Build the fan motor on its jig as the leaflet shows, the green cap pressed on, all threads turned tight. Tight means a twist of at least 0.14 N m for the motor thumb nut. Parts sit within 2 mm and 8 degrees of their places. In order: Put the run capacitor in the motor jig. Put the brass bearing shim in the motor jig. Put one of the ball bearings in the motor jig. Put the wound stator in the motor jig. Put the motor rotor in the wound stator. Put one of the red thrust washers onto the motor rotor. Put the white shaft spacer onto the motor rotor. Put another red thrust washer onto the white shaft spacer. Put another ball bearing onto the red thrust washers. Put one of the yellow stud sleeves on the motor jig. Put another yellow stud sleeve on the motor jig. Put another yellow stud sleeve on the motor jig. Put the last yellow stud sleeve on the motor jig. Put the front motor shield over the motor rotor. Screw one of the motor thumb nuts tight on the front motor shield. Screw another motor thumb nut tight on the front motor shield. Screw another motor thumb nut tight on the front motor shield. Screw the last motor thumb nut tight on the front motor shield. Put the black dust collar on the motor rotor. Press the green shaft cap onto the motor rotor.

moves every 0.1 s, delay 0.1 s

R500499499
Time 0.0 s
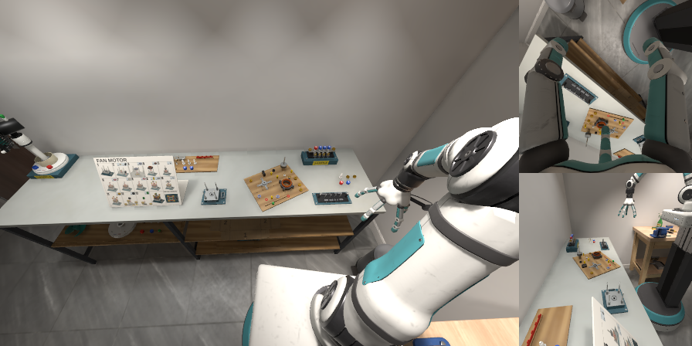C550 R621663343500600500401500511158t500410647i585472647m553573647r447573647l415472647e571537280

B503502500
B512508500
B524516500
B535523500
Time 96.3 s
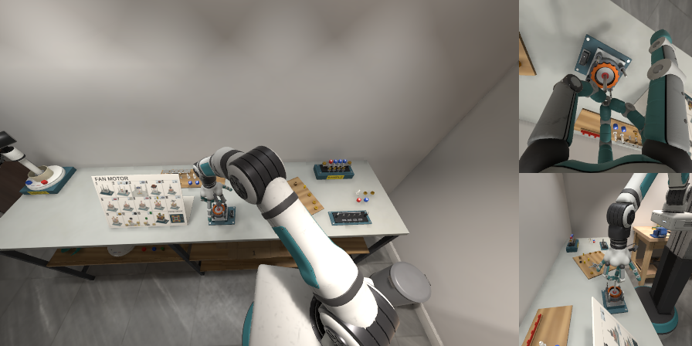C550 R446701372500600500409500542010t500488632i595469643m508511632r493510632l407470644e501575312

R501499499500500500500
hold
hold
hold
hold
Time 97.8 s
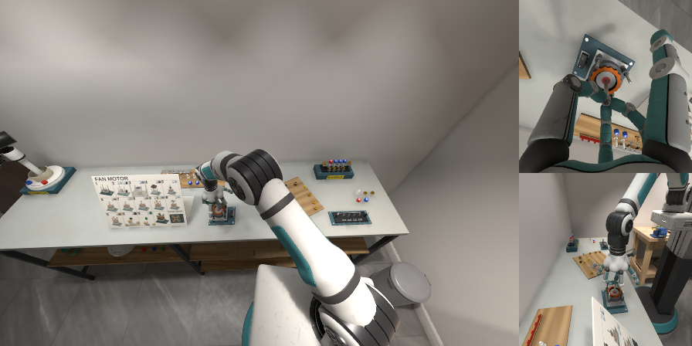C550 R446708373500600500409500542010t500488632i594469643m509511633r493511632l408470644e499580314

R501517498
R501518498
R501516499
R501512499
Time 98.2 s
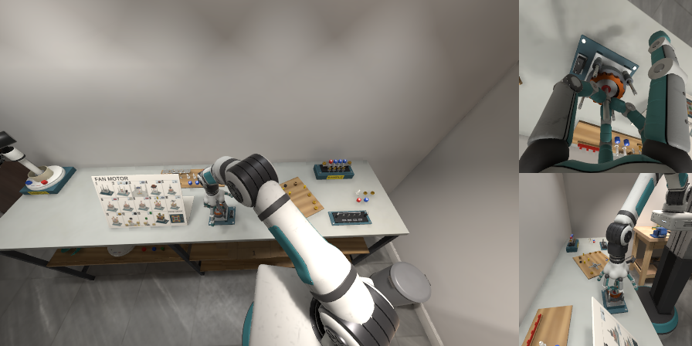C550 R446716372500600500409500542010t500488632i593470644m509511633r493511632l409470645e498585315

R501506499i499501500m496496496r503496497
hold
hold
Rt500504497i497501501
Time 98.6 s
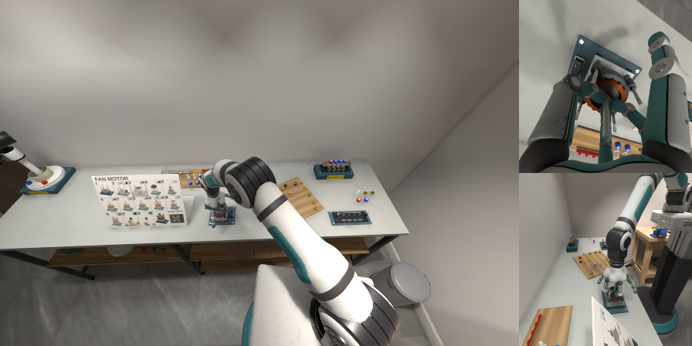C550 R446720372500600500409500542010t500488632i592470644m508511633r493511632l409470645e497588316

hold
Rt500503498i498500501m498497498r502497498
Rt500501499i501500500m499499499r501499499
Rt500499500i502499499m500501500r500501500
Rm500501500r500501500
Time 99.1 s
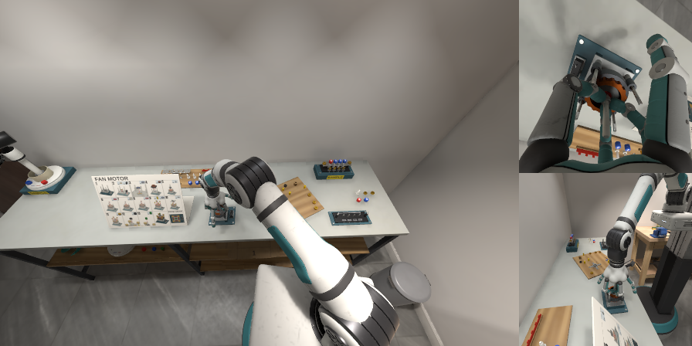C550 R446720372500600500409500542011t500487632i590471645m508512633r492511633l409470645e497588316

Rt500499500m501501500r500501500
Rr499501500
Rt500497499m502502499r498503499
Rm502503499
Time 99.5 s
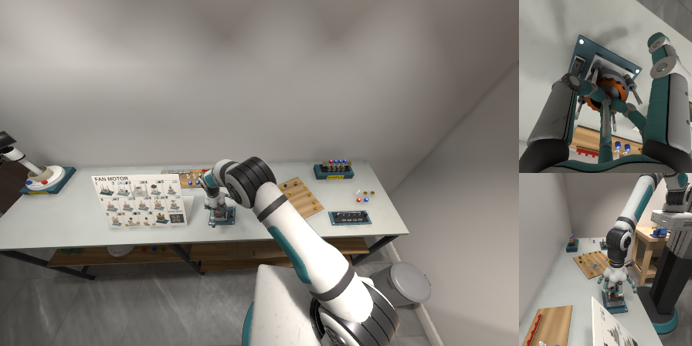C550 R446720372500600500409500542014t500486632i591470644m509513633r492512633l409470645e497588316

Rt500497500i504499498m501502500r498502500l496499498
Ri511496493l488496493
Ri516495490l484495489
Rt500499501i515495489l486496490
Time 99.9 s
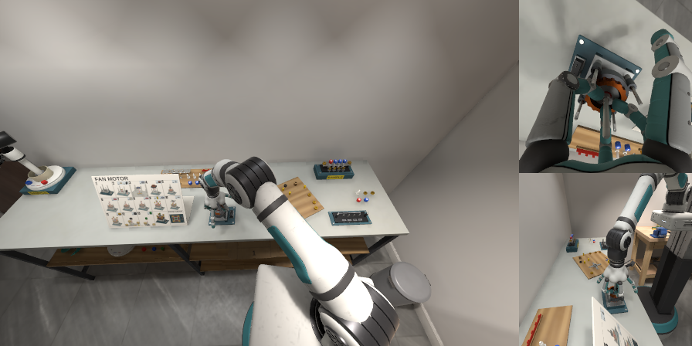C550 R446720372500600500409500542019t500483632i597468641m511515633r490514632l402468641e497588316

Ri511496491l492498493
Ri507498494l493498494
Rl493498494
R501496499t500498500m501501500r499501500l493498494
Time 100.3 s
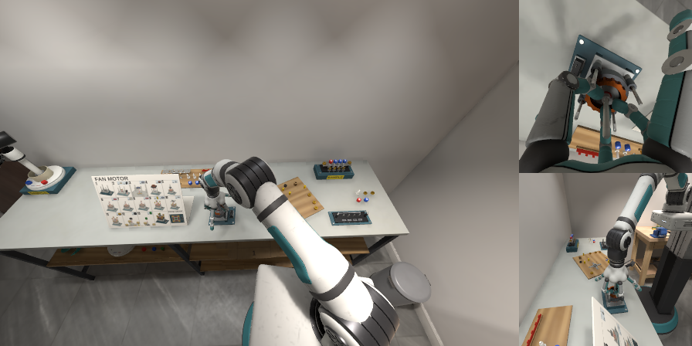C550 R446720372500600500409500542020t500482633i611464631m511515633r490514632l393465634e497588316

R501482499t500496500i501500499m502503500r498503500l496499496
R501466499
R504455499l499499499
R510453498r499501500l497499497
